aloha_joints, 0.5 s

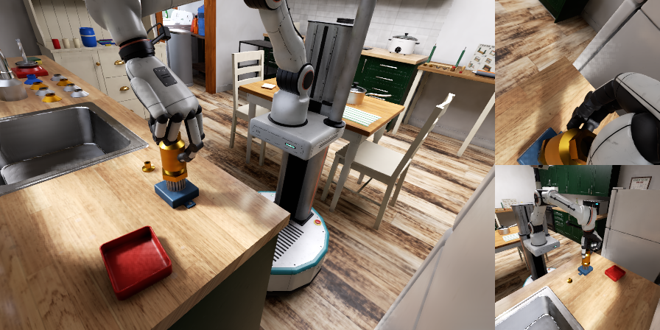R joints 1 35 68 -7 103 -141, 663 65 150, 4 -18 -98, -24 95 -19, 51, tips 21 30 176, 34 101 178, 9 103 178, -14 60 80, -31 60 72. Torso joints 534. Base. Camera 946 528 449, -65 -53 -55, -67 74 7
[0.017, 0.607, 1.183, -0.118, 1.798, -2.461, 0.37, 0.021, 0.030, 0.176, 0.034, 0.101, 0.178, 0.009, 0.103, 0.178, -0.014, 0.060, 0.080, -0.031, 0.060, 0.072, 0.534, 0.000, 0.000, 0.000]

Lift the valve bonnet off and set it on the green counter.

[0.017, 0.602, 1.137, -0.151, 1.864, -2.467, 0.27, 0.023, 0.048, 0.173, 0.033, 0.091, 0.176, 0.009, 0.092, 0.175, -0.014, 0.061, 0.080, -0.031, 0.060, 0.072, 0.535, 0.000, 0.000, 0.000]
